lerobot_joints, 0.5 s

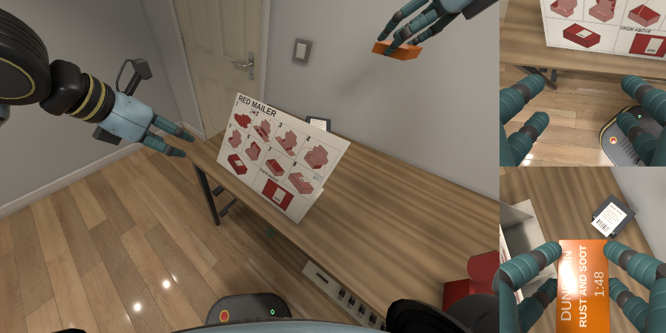R joints 128 55 -89 66 102 -93 84, 573 -359 1276, 53 21 -82, 37 -93 0, 33, tips 18 -25 131, 19 25 131, -19 27 132, -19 -27 131. L joints 85 61 -50 128 94 -89 118, 433 148 1135, 44 -37 -82, -64 -77 0, 62, tips 19 39 131, 19 -39 131, -19 -39 131, -19 39 131. Torso joints 667. Base. Head -4 48. Camera 136 1 1365, 66 -5 -75, -7 -100 1
{"right_j1.pos": 127.8, "right_j2.pos": 54.8, "right_j3.pos": -88.7, "right_j4.pos": 66.2, "right_j5.pos": 102.5, "right_j6.pos": -93.3, "right_j7.pos": 84.3, "right_grip.pos": 30, "right_thumb_x.pos": 18.4, "right_thumb_y.pos": -24.6, "right_thumb_z.pos": 131.4, "right_index_x.pos": 18.6, "right_index_y.pos": 24.6, "right_index_z.pos": 131.0, "right_middle_x.pos": -18.6, "right_middle_y.pos": 27.4, "right_middle_z.pos": 131.5, "right_ring_x.pos": -18.6, "right_ring_y.pos": -27.2, "right_ring_z.pos": 131.4, "left_j1.pos": 85.3, "left_j2.pos": 60.6, "left_j3.pos": -50.1, "left_j4.pos": 128.0, "left_j5.pos": 93.8, "left_j6.pos": -88.6, "left_j7.pos": 117.7, "left_grip.pos": 55, "left_thumb_x.pos": 18.7, "left_thumb_y.pos": 39.0, "left_thumb_z.pos": 131.2, "left_index_x.pos": 18.6, "left_index_y.pos": -38.9, "left_index_z.pos": 131.0, "left_middle_x.pos": -18.6, "left_middle_y.pos": -38.5, "left_middle_z.pos": 130.9, "left_ring_x.pos": -18.6, "left_ring_y.pos": 38.9, "left_ring_z.pos": 131.0, "t1.pos": 667.5, "forward.pos": 0.0, "left.pos": 0.0, "turn_left.pos": 0.0, "pan.pos": -3.8, "tilt.pos": 48.1}

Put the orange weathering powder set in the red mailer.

{"right_j1.pos": 127.9, "right_j2.pos": 55.0, "right_j3.pos": -88.6, "right_j4.pos": 66.4, "right_j5.pos": 102.6, "right_j6.pos": -93.3, "right_j7.pos": 84.4, "right_grip.pos": 30, "right_thumb_x.pos": 18.4, "right_thumb_y.pos": -24.7, "right_thumb_z.pos": 131.4, "right_index_x.pos": 18.6, "right_index_y.pos": 25.1, "right_index_z.pos": 131.4, "right_middle_x.pos": -18.6, "right_middle_y.pos": -9.7, "right_middle_z.pos": 114.5, "right_ring_x.pos": -18.6, "right_ring_y.pos": 9.8, "right_ring_z.pos": 115.4, "left_j1.pos": 85.4, "left_j2.pos": 60.5, "left_j3.pos": -50.0, "left_j4.pos": 128.2, "left_j5.pos": 93.8, "left_j6.pos": -88.8, "left_j7.pos": 117.9, "left_grip.pos": 56, "left_thumb_x.pos": 18.7, "left_thumb_y.pos": 39.5, "left_thumb_z.pos": 131.1, "left_index_x.pos": 18.6, "left_index_y.pos": -39.2, "left_index_z.pos": 131.0, "left_middle_x.pos": -18.6, "left_middle_y.pos": -38.0, "left_middle_z.pos": 130.9, "left_ring_x.pos": -18.6, "left_ring_y.pos": 38.9, "left_ring_z.pos": 131.0, "t1.pos": 667.5, "forward.pos": -78.7, "left.pos": -82.1, "turn_left.pos": -13.1, "pan.pos": -3.9, "tilt.pos": 48.1}
